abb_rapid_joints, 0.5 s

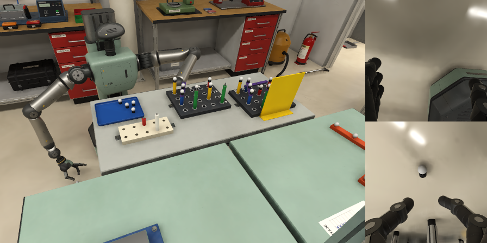R joints 23 68 -112 76 23 9 -31, 257 -458 85, 39 31 -87, -63 77 0, 36, tips 0 -28 145, 23 103 129, 0 26 147, -23 102 129. L joints 118 61 -131 125 -70 2 -120, 413 318 453, 0 0 -100, 0 -100 0, 126, tips 0 76 145, 23 -74 147, 0 -74 147, -23 -74 147. Torso joints 273. Base. Camera 1519 -323 1540, -64 40 -65, 50 87 4
T_ROB_R: MoveAbsJ [22.9,67.9,-111.7,76.2,23.4,8.9,-30.5], vmax, fine, tool0;
T_ROB_R: g_MoveTo 36.3;
T_ROB_R: Set_thumb [0.0,-27.8,144.9];
T_ROB_R: Set_index [23.0,102.8,129.0];
T_ROB_R: Set_middle [0.0,26.2,146.6];
T_ROB_R: Set_ring [-23.0,102.4,129.1];
T_ROB_L: MoveAbsJ [118.1,60.7,-130.6,125.1,-69.6,2.3,-120.1], vmax, fine, tool0;
T_ROB_L: g_MoveTo 126.1;
T_ROB_L: Set_thumb [0.0,75.7,144.9];
T_ROB_L: Set_index [23.0,-74.0,146.6];
T_ROB_L: Set_middle [0.0,-74.0,146.6];
T_ROB_L: Set_ring [-23.0,-74.0,146.6];
Set_torso [273.3];
Set_base [0.0,0.0,0.0];

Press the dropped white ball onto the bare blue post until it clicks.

T_ROB_R: MoveAbsJ [19.8,64.0,-110.4,69.4,25.1,10.8,-27.3], vmax, fine, tool0;
T_ROB_R: g_MoveTo 30.8;
T_ROB_R: Set_thumb [0.0,-25.8,144.9];
T_ROB_R: Set_index [23.0,102.2,129.6];
T_ROB_R: Set_middle [0.0,22.2,145.6];
T_ROB_R: Set_ring [-23.0,102.1,129.7];
Set_base [0.0,0.2,0.0];
